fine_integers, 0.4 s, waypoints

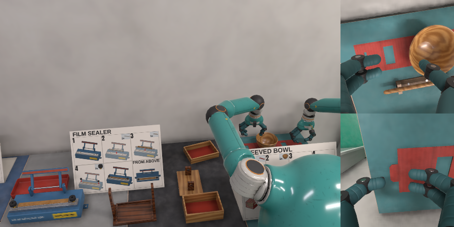R 624 -252 23, -2 5 -100, -3 100 5, 34, tips 0 -26 129, 12 25 131, -12 25 130. L 617 32 105, 23 -9 -97, -18 -98 5, 61, tips 0 46 145, 12 -32 134, -12 -32 133. Base. Camera -650 520 1094, 84 -4 -55, -6 -100 -3
62449,-25234,2297,484,-31259,-719,3391,0,-2646,12923,1151,2458,13050,-1151,2453,13014,61660,3229,10533,30383,-2702,3595,6061,0,4574,14507,1151,-3235,13355,-1152,-3159,13303,0,0,0

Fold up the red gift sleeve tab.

62419,-25280,2387,483,-31257,-713,3314,0,-2636,12913,1151,2520,13048,-1152,2482,13026,61678,7867,10037,30717,-1305,1894,3781,0,2848,12960,1152,-2595,13047,-1152,-2497,13058,0,-17,-2
